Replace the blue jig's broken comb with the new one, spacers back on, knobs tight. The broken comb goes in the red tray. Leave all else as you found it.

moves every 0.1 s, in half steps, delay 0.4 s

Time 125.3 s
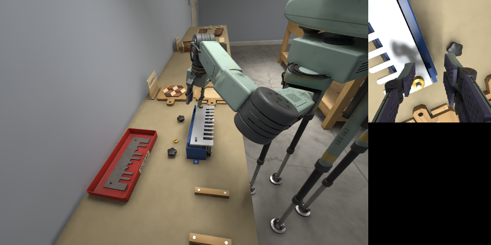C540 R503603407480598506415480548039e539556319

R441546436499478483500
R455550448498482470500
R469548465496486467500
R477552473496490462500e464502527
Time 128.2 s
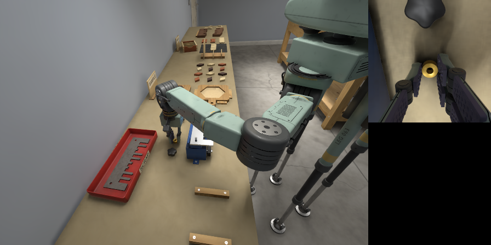C540 R479635382500600500402500521020e538572314

R502490499
R501470497500498500500
R505450496500496500500
R512428488500492500500
R523414479499490498500
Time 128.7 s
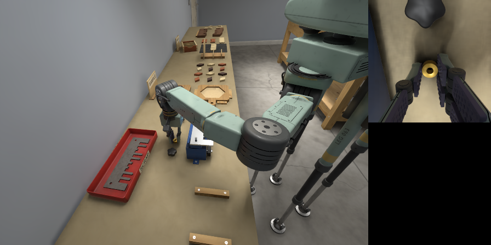C540 R479634382500600500402500521020e538572314

R536410467499486498500
R545418458499482498500e551466473
R553428451500480500500
R557438446500482500500
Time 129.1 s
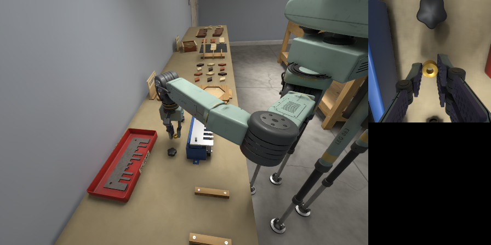C540 R481623381499600500401499517020e540567313

R564452441499484498500
R564470441501488497500
R549496452501492497500
R530518469
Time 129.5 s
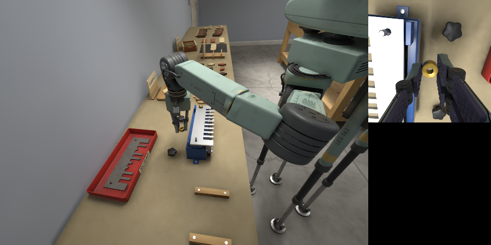C540 R491607372499600500400499505020e551559308

R514522487499498498500
R505516498
R500506500
hold
